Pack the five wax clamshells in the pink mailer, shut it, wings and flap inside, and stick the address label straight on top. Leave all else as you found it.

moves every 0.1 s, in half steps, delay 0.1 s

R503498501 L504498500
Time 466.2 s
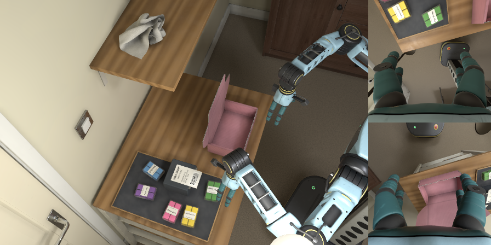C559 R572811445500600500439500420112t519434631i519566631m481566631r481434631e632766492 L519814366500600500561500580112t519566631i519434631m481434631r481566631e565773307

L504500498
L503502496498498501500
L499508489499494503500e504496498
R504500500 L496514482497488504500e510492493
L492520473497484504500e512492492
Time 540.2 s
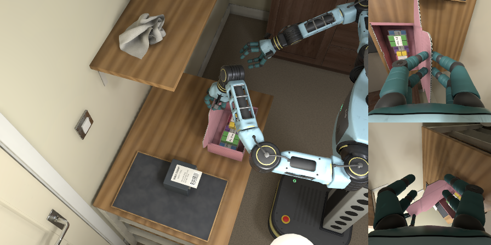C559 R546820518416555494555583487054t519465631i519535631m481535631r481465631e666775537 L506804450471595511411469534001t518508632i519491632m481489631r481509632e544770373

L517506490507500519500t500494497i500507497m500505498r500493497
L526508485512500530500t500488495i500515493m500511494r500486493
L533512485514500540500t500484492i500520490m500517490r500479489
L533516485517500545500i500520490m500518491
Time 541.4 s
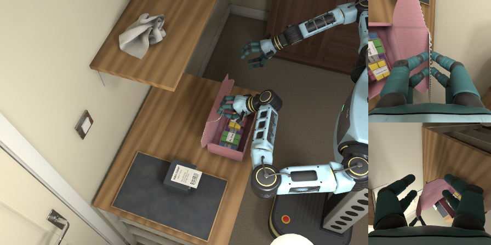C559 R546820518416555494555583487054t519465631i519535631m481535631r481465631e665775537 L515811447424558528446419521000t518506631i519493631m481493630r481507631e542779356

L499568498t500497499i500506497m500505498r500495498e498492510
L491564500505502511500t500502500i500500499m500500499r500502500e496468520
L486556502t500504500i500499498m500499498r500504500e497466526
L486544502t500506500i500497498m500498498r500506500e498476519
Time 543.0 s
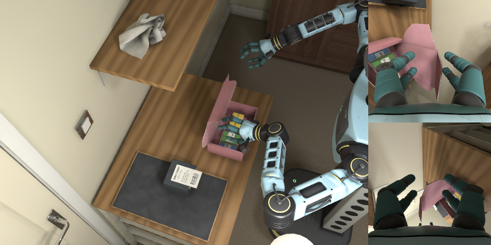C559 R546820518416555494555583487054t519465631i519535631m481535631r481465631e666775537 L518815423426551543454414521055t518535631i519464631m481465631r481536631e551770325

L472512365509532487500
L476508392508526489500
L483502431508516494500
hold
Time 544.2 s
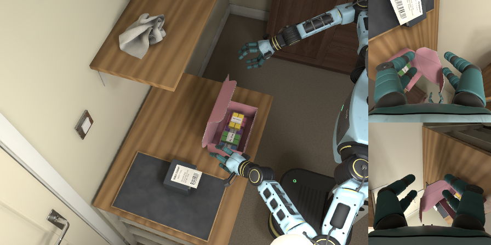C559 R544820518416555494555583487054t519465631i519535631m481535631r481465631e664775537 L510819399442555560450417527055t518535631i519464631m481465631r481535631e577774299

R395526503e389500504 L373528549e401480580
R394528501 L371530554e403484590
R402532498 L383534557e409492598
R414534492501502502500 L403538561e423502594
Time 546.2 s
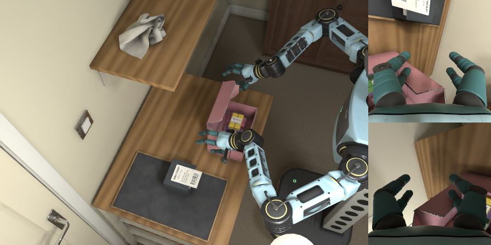C559 R528830499427564525554576463073t519455631i519545631m481550631r481455631e629786533 L499830421429564530435424509073t518545631i519456631m481450630r481545631e549780329

R474500477486490451500m500501500 L497500535479510455500m500500501
R474498483484486452500m500498500 L491498528480514454500m500502501
R478500486481478460500m500497500 L491500524487520458500m500504501
R482500491477472471500m500496500 L492500521498528463500m500505500
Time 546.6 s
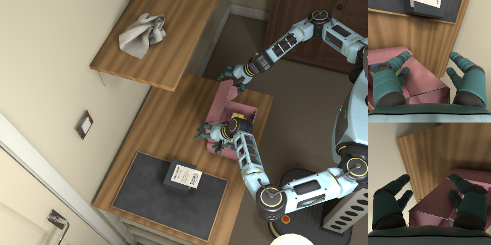C559 R524832496445582516573557462074t519455631i519545631m481550631r481455631e620782529 L498832426448582524420443521073t518545631i519455631m481449631r481545631e545776338

R486502493474466482500m500496500 L494502516507534468500m500505500
R487504495471462490500t500506500i500494500m500495500r500506500 L495504513515538471500t500495500i500504500m500506500r500495500
R488506494468458493500m500488500 L496506511518542474500t500490500m500513500
R490506494468458493500t500506500m500488500 L498506510519542475500t500496500i500504500r500495500
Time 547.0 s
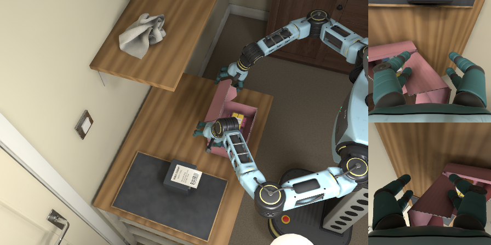C559 R522833494454589496585543470068t519458631i519543631m481546631r481457631e617782528 L497833429469589534416458535069t518542631i519457631m481454631r481543631e545776340

R494508492468458493500t500505500i500495500m500495500r500505500 L501508511521542475500t500495500i500505500m500505500r500495500
R498506487469458495500i500495500m500495500r500505500 L507508510519542475500i500505500m500505500r500495500
R512506483475464499500t500501500i500498500m500497500r500502500 L518506505518536483500i500505500
R526502481482472504500t500506499i500491499m500489499r500509499 L532502498515528490500t500498500m500505500r500496500
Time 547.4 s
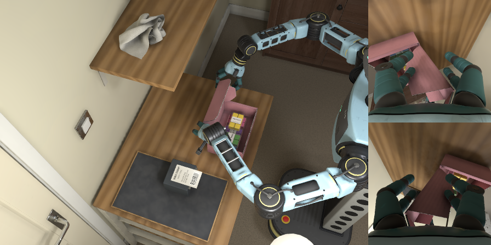C559 R521834492461588471592535484057t519464631i519537631m481539631r481463631e617784528 L498834431490588547420465549058t518536631i519462631m481461631r481537631e545780340

R544498477493484512500t500511499i500484498m500482498r500516498 L548498489513516505500t500493499i500510499m500511499r500490499
R559496474500492520500t500512498i500482497m500480497r500518497 L563496479511508515500t500489498i500516497m500517497r500484497
R568500470508496527500t500496501i500505501m500503500r500496501e574498534 L570500476513504527500t500502500i500499500m500501500r500501500
R570508469512498534500m500509501r500491501 L572508475514502533500m500496501r500506501
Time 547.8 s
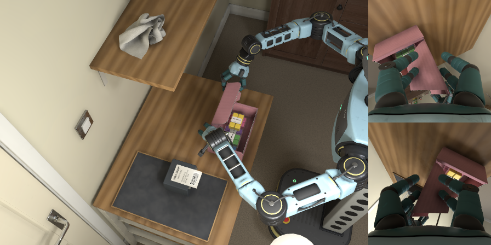C559 R527834489459584464591541491032t519475629i519522629m481526630r481474630e622786530 L504834430493584554426459554038t518528630i519473630m481471630r481528630e547782335

R568522470512500534500m500512501r500488501 L569522476514502533500m500492501r500509501
R564534472510500531500m500509500r500492500 L565532478513502527500t500502500m500493500r500506500
R555546476506498522500m500506500 L555546481509502520500m500495500
R545552483 L545554483
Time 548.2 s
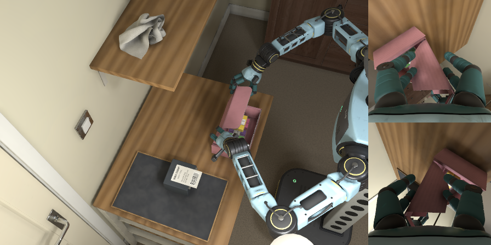C559 R537837485445578470582556494053t519466631i519534631m481537631r481461631e635787535 L514837426479578559435444551054t518535631i519465631m481464631r481538631e552783324

R531552490501498506500r500501501 L530554488r500499500
R520546495m500500501r500503501 L520546491r500497500e505508496
R512530497m500499501r500505500 L511530495501500502500m500500501
Rr500505500 Lr500495500
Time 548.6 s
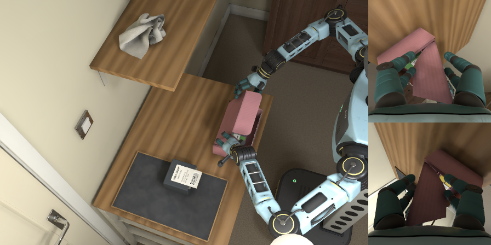C559 R541845484442576470580560496053t519465631i519535631m481539631r481460632e640789535 L518845424477576561437441551054t518535631i519465631m481463631r481539631e555785320

Rm500498500r500506500 Lm500501500
Rm500497500r500506500 Lr500495500
Rm500496500r500507499 Lm500502500r500494500
Rr500507499 Lm500502500
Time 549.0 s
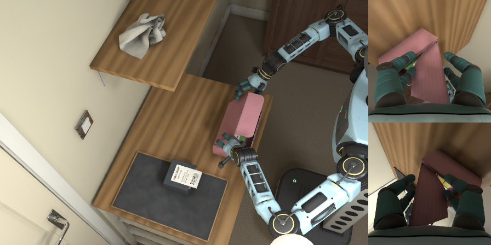C559 R541846484442575470580560496053t519465631i519535631m481538632r481461632e640789535 L519846424476576561438440550054t518535631i519465631m481463631r481538631e555785320

R502502499m500495499r500508499 L502502499r500493500
R507508501r500508499 L506508495m500503500
R512512501502500499500m500495499r500508499 L510516493500498500500r500493500
R519508507503504496500r500509500 L507524492m500504500r500493500
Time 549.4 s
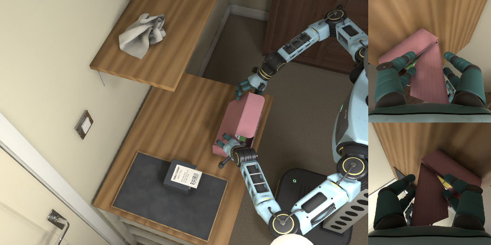C559 R541846484442575470580560496053t519465631i519535631m481536631r481462631e640789535 L519846424476576561438440550054t518535631i519465631m481463631r481537631e555785320

R522494509506512495500m500496500 L504528494
R529464515511522490500 L498526496m500504499r500492500
R537430513516530488500r500507499 L494518501m500504499
R547398506519536484500m500500501r500504499 L494512501m500504499
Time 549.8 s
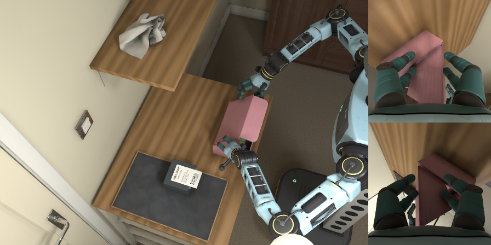C559 R545845485443578476581557492053t519465631i519535631m481533631r481469631e642789536 L519850423476576561437440550054t518535631i519465631m481464631r481537631e556787320

R556376496521538483500m500502500r500497500 L496508502m500504500r500491499
R559364490521538483500r500495501 Lm500505500
R557364480519536484500m500502500r500495501 Lr500490499
R539384457518532487500e421460487
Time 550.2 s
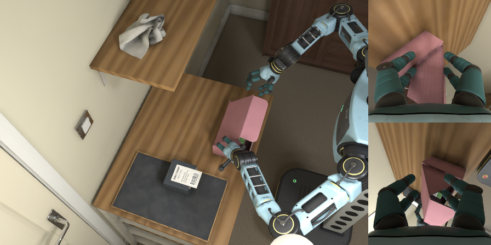C559 R553827485446584496583552482053t519465631i519535631m481534631r481468631e642783537 L519851423476576561437440550054t518535631i519465631m481464631r481537631e556787320

R515414429516528488500r500498500 Lr500489499
R487446398515524489500
R465472375513520490500 Lm500505501r500488499
R453496363509516491500
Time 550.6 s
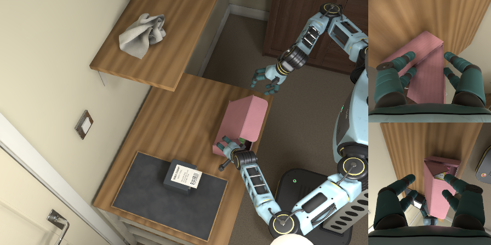C559 R556814475452587510583549473053t519465631i519535631m481535631r481465631e627779533 L519851423476576561437440550054t518535631i519465631m481464631r481537631e556787320

R454512365506512495500 Lm500506501r500488499
R460530377 Lr500487499
R471544396
R488560424 Lm500506500
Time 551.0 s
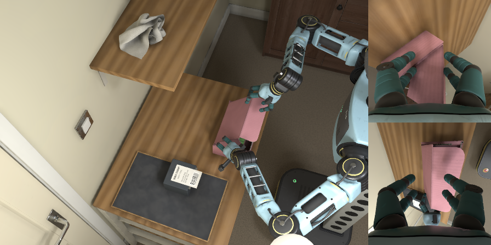C559 R549816455456588516583547469053t519465631i519535631m481535631r481465631e604778518 L519851423477576561437441550054t518535631i519465631m481464631r481537631e556787320

R504570452 Lr500486498
R509574476
R506576490 Lr500485498
R494574501500500500500 Lm500507500
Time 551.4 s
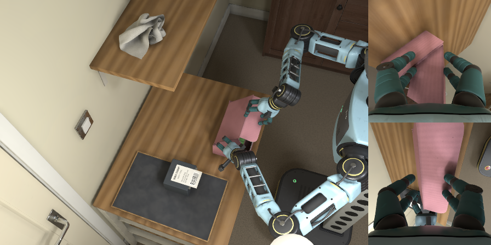C559 R548825447456588517583547469053t519465631i519535631m481535631r481465631e598783510 L519851423477576561437441550054t518535631i519465631m481464631r481537631e556787320

R481572507 Lr500485498
R467566514501500502500 Lr500484498
R458560518503500505500
R458544520 Lm500502500r500490499
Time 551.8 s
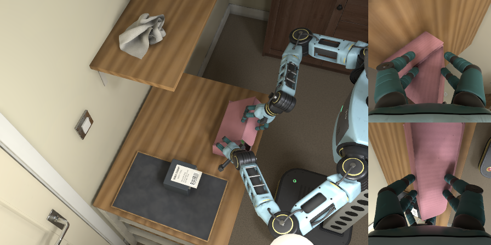C559 R545837448456588517583547469054t519465631i519536631m481536631r481465631e598787509 L518851423476576561437440550054t518535631i519465631m481469631r481531631e555787321

R466532516501500506500 Lm500501500r500492499
R476518511i500499500 Lm500499500r500494499
R486510509 Lm500498500r500495499
Ri500498500m500498500 Lm500497500r500497500
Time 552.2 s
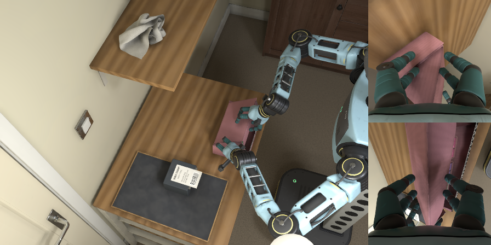C559 R540842450454587518582549470055t519465631i519536631m481536631r481465631e598789509 L518852423476576561437440550054t518535631i519465631m481470631r481529631e556787321

Lm500496500r500498500
R499502503 Lm500495500r500499500
R501502502501500502500 Lm500494500r500501500
Ri500498500 Lm500494501r500502500
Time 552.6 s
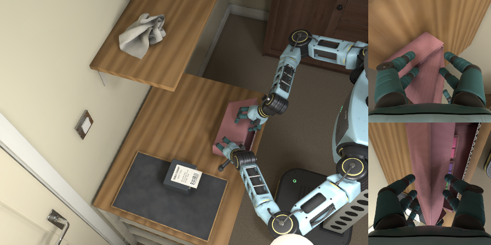C559 R540843450454587517581549470054t519465631i519536631m481536631r481465631e598790509 L518852423476576561437440550054t518535631i519465631m481469631r481529631e556787321

R501500502m500498500 Lm500493501r500503500
R501502502 Lm500492501r500504500
R503506501500500500500i500498500m500497500 Lm500491501r500504500
R506512499499500498500
R512524497497500493500i500498500 Lm500490501
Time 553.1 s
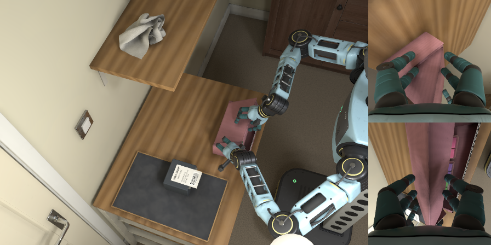C559 R540843450454587518581549470054t519465631i519535631m481535631r481465631e598790509 L518852423476576561437440550054t518535631i519465631m481469631r481533631e556787321

R517532494495500489500t500498500i500500499m500500499r500498500 Lm500489500r500502500
R521534492491500482500i500501500m500501500
R527532492491500476500t500498500m500501500 Lm500488500
R531526490487500468500 Lm500488501
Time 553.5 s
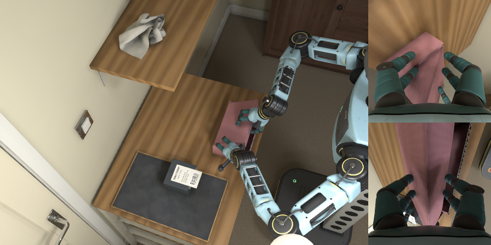C559 R542847449459590515584544469059t519462631i519537631m481537631r481462631e599791509 L518851423476576561437440550054t518535631i519465631m481468630r481535631e556787321

R532520489487500464500t500501500i500499500m500499500 L501500502m500488501
R534516488487500468500i500498500m500498500 L501492497m500487501
R534514488492500477500t500507499i500492499m500492499r500510499 L501484493
R529510491i500491499m500491499r500511499 L501484493e511512490
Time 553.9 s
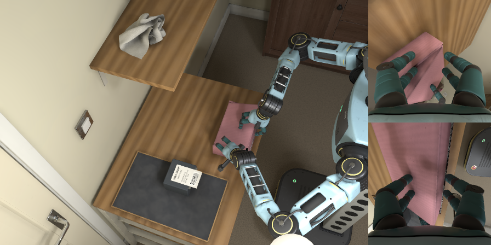C559 R547851447475596510590527466060t519460631i519536631m481536631r481460631e599793508 L518851423476576560437441550054t518535631i519465631m481465631r481535631e556787320

R520508495497500493500t500507500i500492499m500492499r500511499 L503486496e518536491
R513504498498500496500t500506500i500495499m500495499r500510499 L504492498m500502500e524558495
Ri500497500m500497500 Lm500508500e530570497
Rt500501500i500501500m500501500r500503500 Lm500509499e534578502
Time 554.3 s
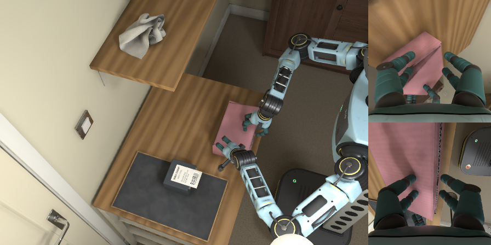C559 R549852446478597508591523466045t519467631i519528630m481528630r481468630e599794508 L518849422476576560437440550054t518535631i519465631m481456632r481535631e558791319

Rt500499500i500504501m500504501r500500501 Le537582504
R503500501t500498501i500505501m500505501r500499501 Lm500503500e541588512
Rt500497501i500505501m500505501r500498501 Le547592520
Rt500498500i500504500m500504500r500498500 Le552598531
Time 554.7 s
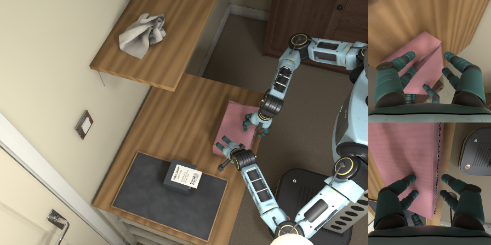C559 R550852446478597508591523466048t519467631i519531631m481531631r481468631e599794508 L518849422476576561437440550054t518535631i519465631m481464631r481535631e563803319

Rt500498500i500503500m500503500r500498500 Le559600541
Ri500503500m500503500 L499500498e565604553
Rr500498500 Le570602569
Rr500498500 Le575600584
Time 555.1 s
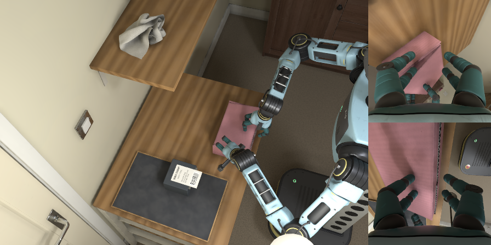C559 R550852446479597508591523466054t519465631i519534631m481534631r481466631e599794508 L518849422477576561438440550054t518535631i519465631m481465631r481535631e571817324

Rt500499500 Le578594600
R503502501m500501500 L501498497t500493500i500507500m500507500r500493501e573580603
R504512500i500501500 L498488486503494505500t500499500i500502500m500502500r500498500e558554572
R506524499r500499500 L494478474503492512500t500495499i500509498m500508498r500492499e546530531
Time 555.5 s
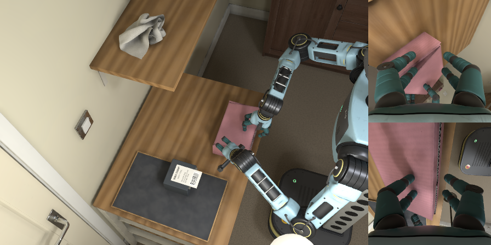C559 R550852446479597508591523466055t519464631i519535631m481535631r481465631e599794508 L518849421476576561437440550048t518532631i519468631m481467631r481532631e583832337

R506532499 L487478459508486521500t500495500i500505500m500506500r500495500
R505532497 L481484449510482531500t500495500i500505500m500505500
R504524498 L475494443513476538500t500496501i500504501m500504501r500496501
R502512499 L474498441515476541500t500498500i500501500m500501500r500498500
